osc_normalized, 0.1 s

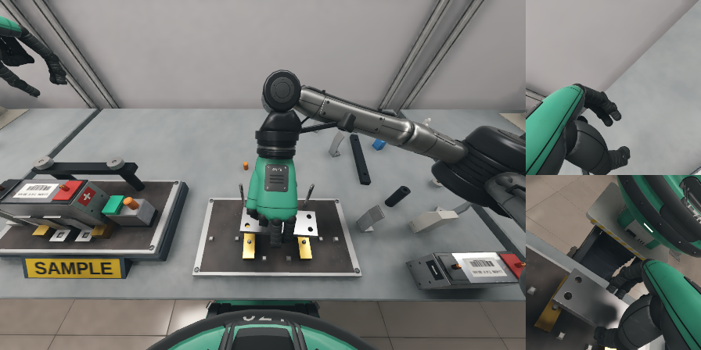R 272 -31 115, -1 1 -100, -100 5 1, 45, tips 16 14 124, 24 74 125, 6 74 125, -10 43 55, -22 42 50. L 494 437 274, 0 0 -100, -98 17 0, 36, tips 15 -21 124, 24 -72 125, 7 -72 126, -10 -40 66, -22 -39 59. Base. Head 0 45. Camera 135 1 437, 62 0 -79, 0 -100 0

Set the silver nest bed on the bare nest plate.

[-0.009, -0.001, -0.069, 0.000, 0.000, 0.000, 0.39, -0.011, -0.004, 0.006, 0.000, 0.000, 0.000, 0.000, 0.000, 0.000, 0.000, 0.000, 0.000, 0.000, 0.000, 0.000, 0.000, 0.000, 0.000, 0.000, 0.000, 0.000, 0.24, 0.000, 0.000, 0.000, 0.000, 0.000, 0.000, 0.000, 0.000, 0.000, 0.000, 0.000, 0.000, 0.000, 0.000, 0.000, 0.000, 0.000, 0.000, 0.000, 0.000]
